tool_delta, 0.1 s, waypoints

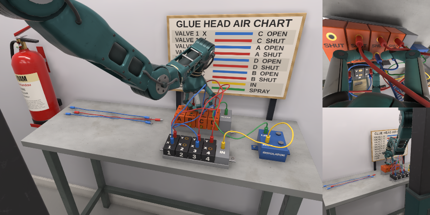R 136 441 751, 25 95 -18, 76 -31 -58, 22, tips 0 -19 136, 17 10 136, -17 10 136. Base. Camera 534, -3 48 87, 100 5 0

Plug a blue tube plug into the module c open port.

R500500501505502504501t500500501i500500500m500500500 B500500500
